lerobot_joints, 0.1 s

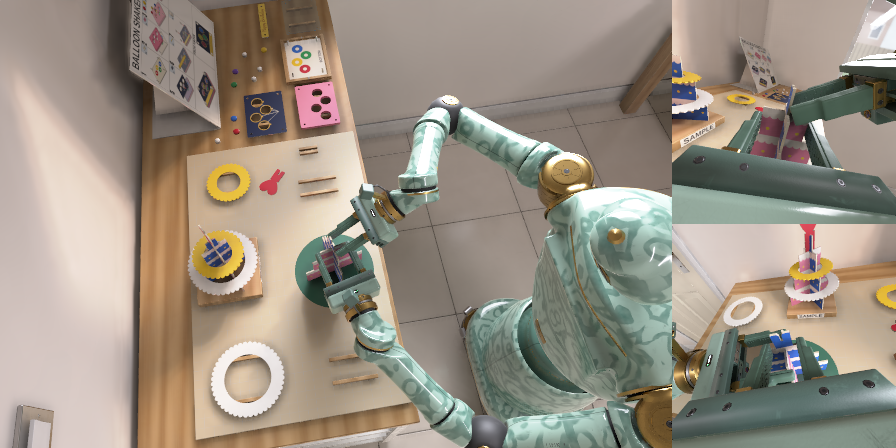R joints 90 58 -58 126 -157 85 28, 617 -214 154, 83 20 -51, 23 -97 -1, 34. L joints 76 -1 -55 70 -87 32 -59, 629 -205 123, 23 -97 0, -97 -23 0, 59. Torso joints 175. Base. Camera 665 221 1128, -5 -44 -90, -99 17 -3
{"right_j1.pos": 89.8, "right_j2.pos": 57.5, "right_j3.pos": -57.8, "right_j4.pos": 125.7, "right_j5.pos": -157.4, "right_j6.pos": 84.6, "right_j7.pos": 27.9, "right_grip.pos": 31, "left_j1.pos": 76.0, "left_j2.pos": -0.8, "left_j3.pos": -55.0, "left_j4.pos": 70.1, "left_j5.pos": -87.0, "left_j6.pos": 32.3, "left_j7.pos": -58.9, "left_grip.pos": 54, "t1.pos": 175.4, "forward.pos": 0.0, "left.pos": 0.0, "turn_left.pos": 0.0}

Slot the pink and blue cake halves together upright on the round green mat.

{"right_j1.pos": 90.1, "right_j2.pos": 57.2, "right_j3.pos": -57.9, "right_j4.pos": 125.2, "right_j5.pos": -157.1, "right_j6.pos": 84.9, "right_j7.pos": 27.5, "right_grip.pos": 36, "left_j1.pos": 75.7, "left_j2.pos": -0.8, "left_j3.pos": -55.0, "left_j4.pos": 70.2, "left_j5.pos": -87.0, "left_j6.pos": 32.3, "left_j7.pos": -59.1, "left_grip.pos": 69, "t1.pos": 175.3, "forward.pos": 0.0, "left.pos": -0.1, "turn_left.pos": 0.0}
